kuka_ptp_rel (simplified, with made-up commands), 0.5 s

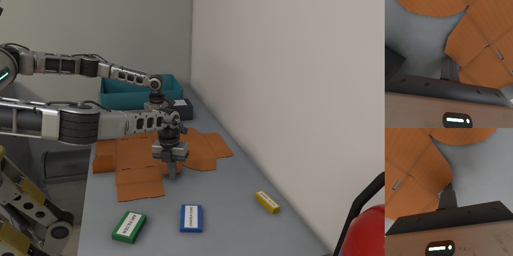R joints 82 15 -101 54 86 -73 -18, 581 -123 15, 8 -4 -100, 86 -51 9, 0. L joints 77 30 -90 49 86 -78 -41, 584 280 12, 0 0 -100, -87 -49 0, 0. Torso joints 387. Base. Camera 439 -877 562, 24 87 -43, 97 -25 3

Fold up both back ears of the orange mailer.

R: PTP_REL {A1 0.97, A2 3.80, A3 6.54, A4 4.59, A5 5.01, A6 1.49, A7 -6.42}
L: PTP_REL {A1 1.80, A2 2.23, A3 4.21, A4 2.21, A5 8.50, A6 -1.88, A7 -7.22}
